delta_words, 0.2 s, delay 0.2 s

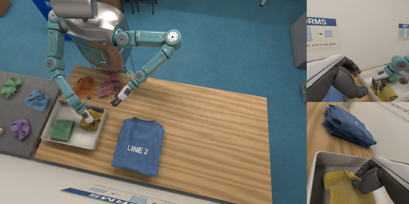R -447 1164 312, 0 100 0, 53 0 -85, 1, tips 17 42 122, 20 58 125, 5 58 125. L -252 948 394, -70 71 -6, 22 30 93, 42, tips 15 -18 124, 21 -75 125, 4 -76 125. Base. Camera 1982, -1 93 37, 100 1 0

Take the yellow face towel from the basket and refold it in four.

R left 1 up 4 close 1t504533481i500473487m500486494 L open 1t500500500i500501500m500500500 B500500500
